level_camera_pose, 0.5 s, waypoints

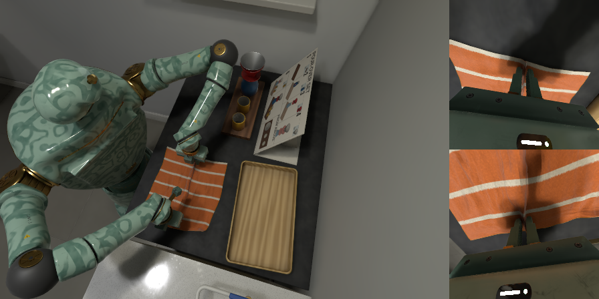R -212 912 147, 0 100 0, 96 0 -27, 10. L -136 912 384, 0 100 0, 96 0 -28, 10. Base. Camera 925, -2 90 43, 100 2 0
R447728287500600500596500473010 L466728346500600500596500472010 B500500500

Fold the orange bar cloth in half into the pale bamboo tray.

R447715287500600499596499473005 L466715346500600500596500472005
